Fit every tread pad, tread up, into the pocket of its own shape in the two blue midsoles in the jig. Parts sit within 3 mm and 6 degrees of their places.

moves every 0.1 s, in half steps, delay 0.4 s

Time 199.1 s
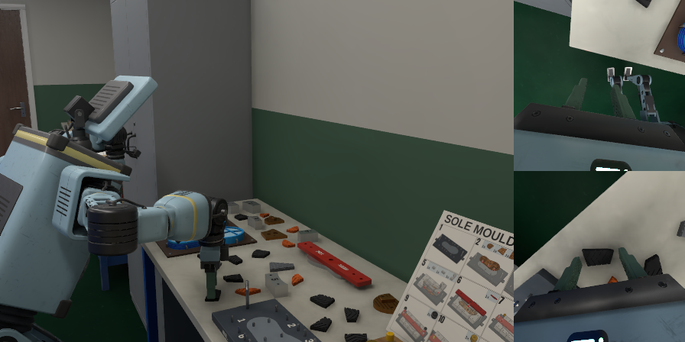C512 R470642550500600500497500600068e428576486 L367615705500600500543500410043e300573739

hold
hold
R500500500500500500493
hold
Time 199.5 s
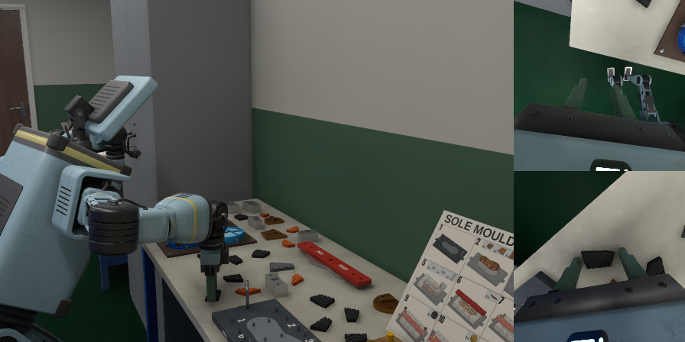C512 R470643550500600500497500600068e428576486 L367615705500600500543500410043e300573739

hold
R500478500
R500456503
R499432514500494500500
R499422531499486501500e529514508
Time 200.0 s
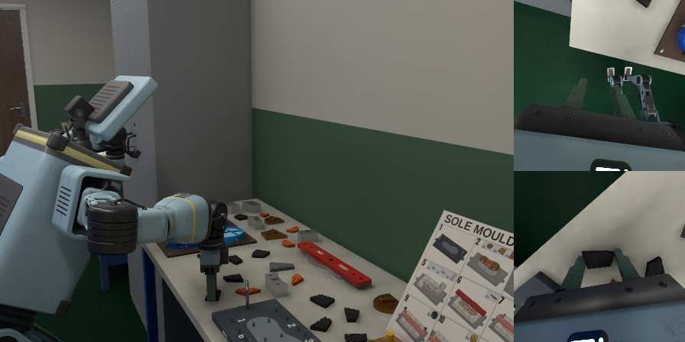C512 R470643550500600501497499600054e428576486 L367615705500600500543500410043e300573739

R496440564499470501500
R492466594500454500500
R485488617501442501500
R481498627501436501500
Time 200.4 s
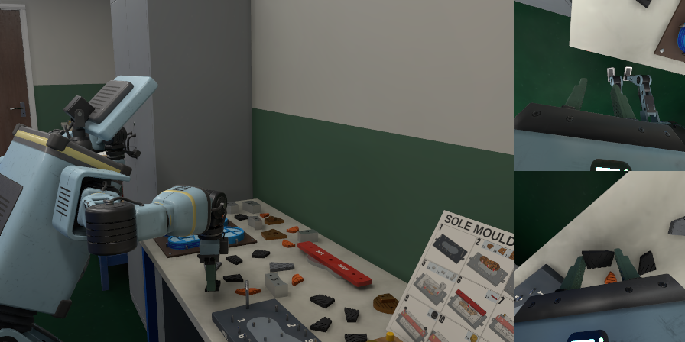C512 R469634551500600501495499600054e428576486 L367615705500600500543500410043e300573739

R476502631501436501500
R473502631501436501500
R471500630500434500500e595528636
R466500629500434500500
